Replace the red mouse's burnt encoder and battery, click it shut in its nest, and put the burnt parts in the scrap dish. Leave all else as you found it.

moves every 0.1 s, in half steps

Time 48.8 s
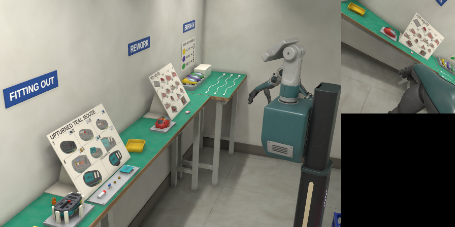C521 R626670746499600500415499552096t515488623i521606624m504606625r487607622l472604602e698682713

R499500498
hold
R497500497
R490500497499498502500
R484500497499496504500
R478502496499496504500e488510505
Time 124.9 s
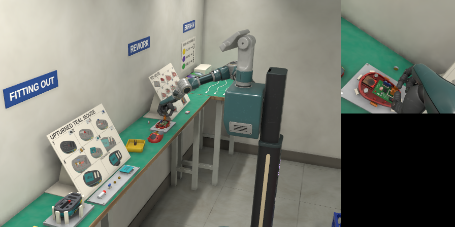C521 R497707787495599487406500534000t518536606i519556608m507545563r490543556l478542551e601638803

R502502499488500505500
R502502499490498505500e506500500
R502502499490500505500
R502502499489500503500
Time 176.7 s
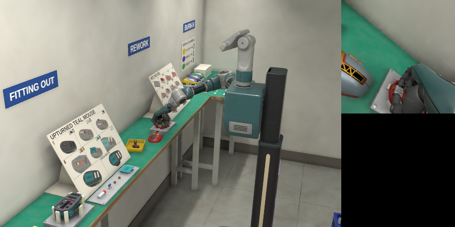C521 R491716769500600499406500535007t518531606i518563608m506543574r490540566l478539560e586653801

Rt500502500i500501499
Rt500499500i500497499l501500499
Rt500501499i501494498m500500498r500500498l501500498
Rm500500497r500500497l501500497
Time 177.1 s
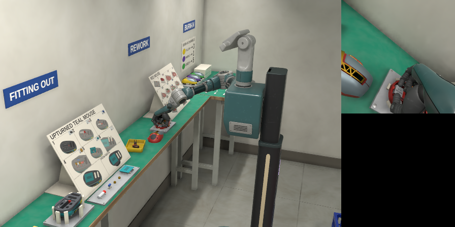C521 R491716769500600499406500535007t518531606i518563608m506543573r490540566l479539559e586653801

Rt500503499i501494498m500500497r500500497
Rt500504499i501494498m500500497r500500497l500500497
R501496496t500505498i501493497m500500497r500500497e501490502
R501492498i501492497m500500497r500500497l500500498
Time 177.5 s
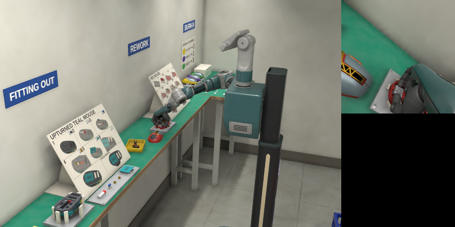C521 R491716769500600499406500535006t518532606i518562608m506543569r490540562l479539555e586652802

Rm500500497r500500497l501501498
Rm500500497l501501498
Rt501505497m500500497r500501497l500501498
Rl500501498
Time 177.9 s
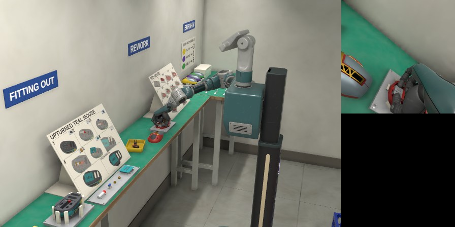C521 R491716769500600499406501535006t518531607i518562609m506543565r490540558l479540553e585651802

Rt500504498i501495497m500501499
Rt500501499i500498499m500500501r500500501l500500501
Rt500499500i500501500
Rt500498500r500499501
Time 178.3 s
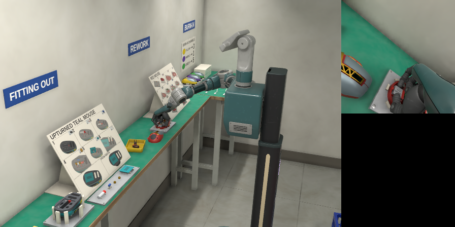C521 R491715769500600499406500535007t518531606i518562609m506543565r491541558l479541553e586651802

Rt500497500i500502500
Rt499496500i499505499m500500503r500500502l500500502
Rt500498500m500500506r500500504l500500503
Rt500499500i500502499m500500506l500500503
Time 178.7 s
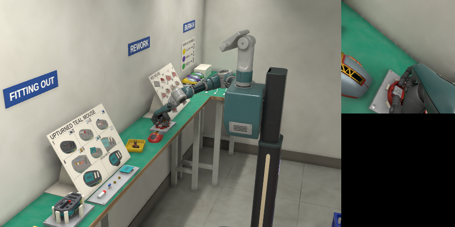C521 R491715769500600499406500535013t517527606i517567608m506543570r491540561l478541555e586651802

R501492496m500500505
R501460496r500500502l500500502
R500428492499498502500
R499424462m500501501r500500502
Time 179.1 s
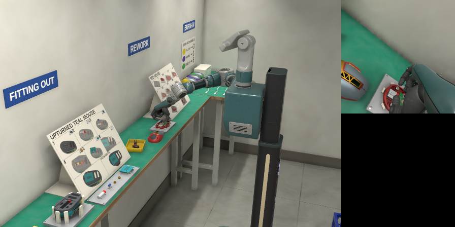C521 R491707768499600499406500534013t517527606i517567608m506543573r491540564l478541557e586649802

R492440429r499500502l501499502
R487464404
R487482398l500499501e423494477
R489490405
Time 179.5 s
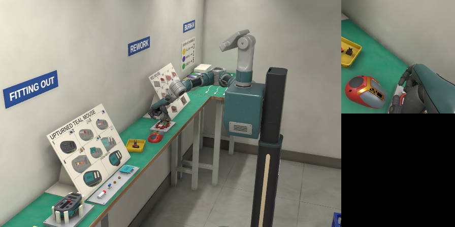C521 R488698748499600499406500534013t517527606i517567608m506544574r490540566l479539559e574647799

R492492421
R497496453
R499498483
hold
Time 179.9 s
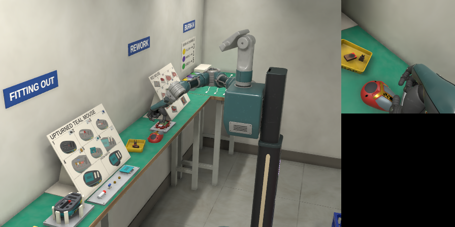C521 R487698740500600499406500534013t517527606i517567608m506544574r490540566l478539559e565647796

hold
Rt500499501i500501502m500500501
Rt501494509i499509511m500501510
Rt500480517i500522517m499513534
Rt499470515i505532513m499543547
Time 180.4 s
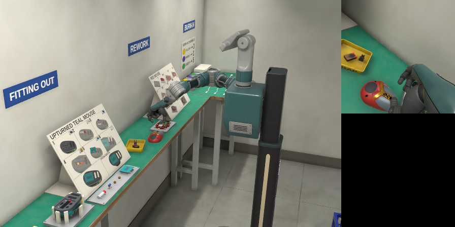C521 R487698740500600499406500534028t518519617i516578620m506545589r490540566l478539559e565647796

Rt497469507i505525505m501557537
Rt498481500i505514499m501543514
Rt499491498i503505499m501524501
hold
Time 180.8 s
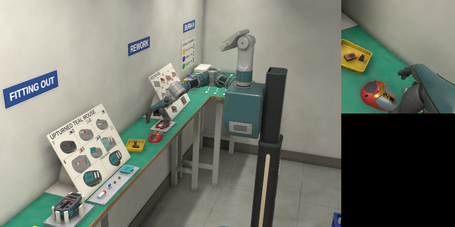C521 R487698740500600499406500534096t516489623i523604625m506601625r490540566l478539559e566647796

hold
hold
hold
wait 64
R490524470502498499500
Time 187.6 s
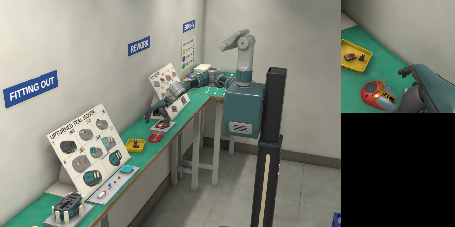C521 R487698740500600499406500534096t515488623i524606624m506606625r490540566l478539559e566647796

R482548447
R483564451
R492564472500498500500e481530486
R499554489e495522494
